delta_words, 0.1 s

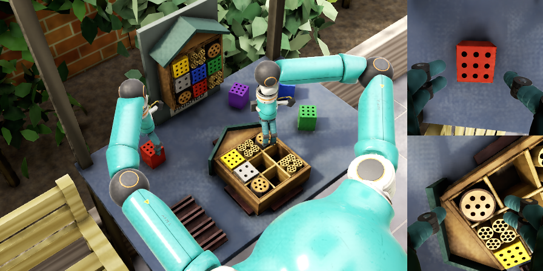R 133 1116 951, 2 100 -2, 13 -2 -99, 72, tips 0 -45 145, 12 43 147, -12 44 147. L -228 1126 926, 4 100 5, 67 1 -74, 71, tips 0 45 145, 12 -44 146, -12 -44 146. Base. Camera 1222, -4 76 64, 100 5 0

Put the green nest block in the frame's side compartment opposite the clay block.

R right 24 up 4 away 18 cw 2 open 1t500500500i500500500m500500500 L right 0 open 1t500500500i500500500m500500500
